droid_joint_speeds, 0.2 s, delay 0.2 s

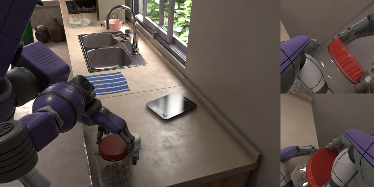R joints 136 0 -92 110 -115 89 -81, 418 154 169, 0 0 -100, 98 22 0, 90, tips 4 -7 123, 24 97 127, 4 100 126, -10 99 121. L joints 4 30 12 132 91 -31 30, 412 151 109, 26 -96 -10, -97 -26 0, 96, tips 15 11 122, 21 -117 117, 4 -117 120, -13 -115 117. Torso joints 338. Camera 782 -361 742, -40 75 -52, 89 47 0

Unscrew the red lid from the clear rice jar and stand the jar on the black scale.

[-0.04, 0.18, 0.02, 0.08, -0.03, -0.34, -0.53, 0.23, 0.034, 0.001, 0.007, -0.006, 0.004, -0.002, 0.000, 0.000, 0.000, -0.005, -0.001, 0.002, -0.02, 0.00, 0.08, -0.03, 0.12, -0.05, -0.09, 0.00, 0.000, 0.000, 0.000, 0.000, 0.000, 0.000, 0.000, 0.000, 0.000, 0.000, 0.000, 0.000, 0.000]
